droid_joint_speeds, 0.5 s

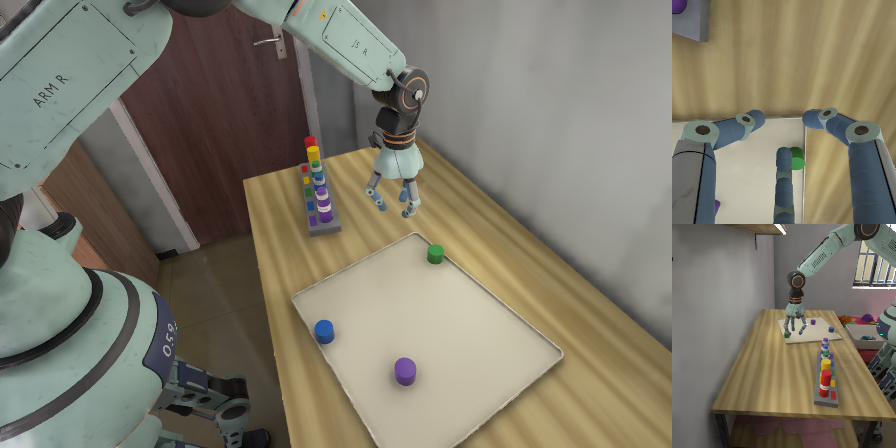R joints -12 50 78 -1 47 33, 581 126 92, 0 1 -100, 94 -35 -1, 44, tips 0 -30 147, 26 15 146, -26 15 146. Torso joints 310. Base. Camera 328 -394 551, 16 74 -66, 95 -30 -11

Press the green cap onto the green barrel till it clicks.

[0.30, 0.21, -0.26, 0.03, 0.05, -0.32, 0.69, 0.000, 0.000, 0.000, 0.000, 0.000, 0.000, 0.000, 0.000, 0.000, 0.000, 0.000, 0.000, 0.000]
